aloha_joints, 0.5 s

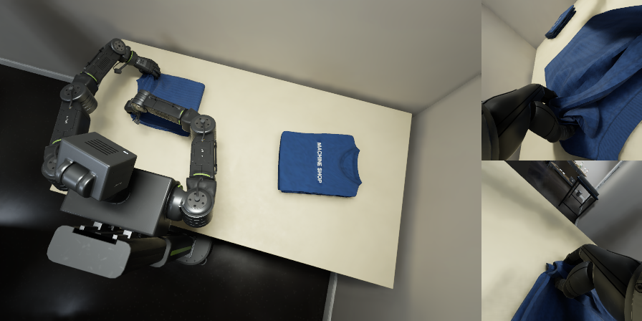R joints 69 -9 -94 69 73 -48 -4, 425 237 16, 0 -4 -100, 11 99 -4, 6, tips 13 34 102, 17 53 105, 3 52 104, -11 50 103, -24 50 92. L joints 71 29 -81 34 123 -71 -94, 633 239 23, 7 -5 -100, -9 99 -6, 30, tips 13 -19 105, 18 -62 105, 3 -62 105, -11 -60 102, -24 -62 92. Torso joints 694. Base. Camera 28 -332 1156, 26 4 -96, 26 -97 3
[1.246, 0.511, -1.411, 0.586, 2.143, -1.234, -1.649, 0.38, 0.013, -0.019, 0.105, 0.018, -0.062, 0.105, 0.003, -0.062, 0.105, -0.011, -0.060, 0.102, -0.024, -0.062, 0.092, 1.203, -0.161, -1.633, 1.203, 1.268, -0.840, -0.076, 0.07, 0.013, 0.034, 0.102, 0.017, 0.053, 0.105, 0.003, 0.052, 0.104, -0.011, 0.050, 0.103, -0.024, 0.050, 0.092, 0.694, 0.000, 0.000, 0.000]

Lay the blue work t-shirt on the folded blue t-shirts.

[1.236, 0.562, -1.410, 0.664, 2.144, -1.186, -1.620, 0.56, 0.013, -0.011, 0.105, 0.018, -0.069, 0.105, 0.003, -0.068, 0.105, -0.010, -0.068, 0.102, -0.023, -0.069, 0.092, 1.198, -0.162, -1.636, 1.196, 1.268, -0.838, -0.080, 0.00, 0.017, 0.058, 0.089, 0.017, 0.037, 0.099, 0.003, 0.045, 0.101, -0.011, 0.047, 0.102, -0.023, 0.049, 0.092, 0.693, 0.000, 0.000, 0.000]
